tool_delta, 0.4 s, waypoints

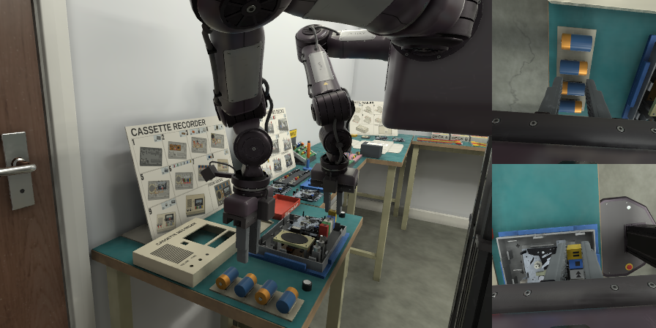R 246 320 831, 14 96 24, 87 0 -49, 19. L 13 312 570, 0 100 0, 49 0 87, 30. Base. Camera 1183, 1 24 97, 100 -3 0

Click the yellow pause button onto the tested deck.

R497502503499500500481 L500500500
